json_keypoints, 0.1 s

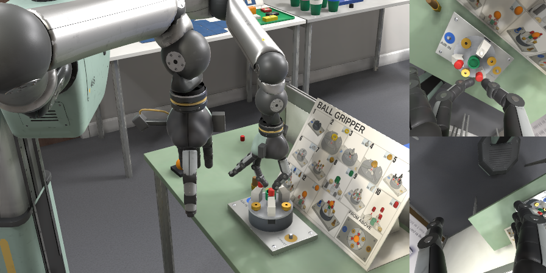R 361 -303 396, 0 0 -100, 0 100 0, 126, tips 0 -75 145, 23 74 147, 0 74 147, -23 74 147. L 519 77 149, 0 0 -100, 86 -52 0, 11, tips 0 16 145, 23 -103 129, 0 -13 147, -23 -101 131. Base. Camera 440 -1092 897, -6 88 -46, 100 5 -4
{"right": {"points": [361.0, -303.2, 515.8, 360.7, -376.1, 395.7, 360.8, -230.1, 395.9], "thumb": [0.0, -75.3, 145.1], "index": [23.0, 73.7, 146.7], "middle": [0.0, 73.7, 146.7], "ring": [-23.0, 73.7, 146.7]}, "left": {"points": [519.2, 76.2, 269.2, 532.7, 68.6, 149.1, 505.7, 84.8, 149.2], "thumb": [0.0, 15.8, 145.0], "index": [23.0, -102.6, 128.9], "middle": [0.0, -13.3, 146.9], "ring": [-23.0, -101.1, 130.6]}, "base": [0.0, 0.0, 0.000]}

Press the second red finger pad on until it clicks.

{"right": {"points": [361.2, -303.0, 515.8, 360.9, -376.1, 395.8, 361.0, -230.0, 395.8], "index": [23.0, 73.6, 146.8]}, "left": {"points": [519.3, 76.1, 269.1, 528.4, 71.1, 149.0, 510.1, 82.1, 149.1], "thumb": [0.0, 10.8, 145.0], "index": [23.0, -102.7, 128.7], "middle": [0.0, -7.2, 146.9], "ring": [-23.0, -102.5, 129.6]}, "base": [0.0, -0.1, 0.000]}
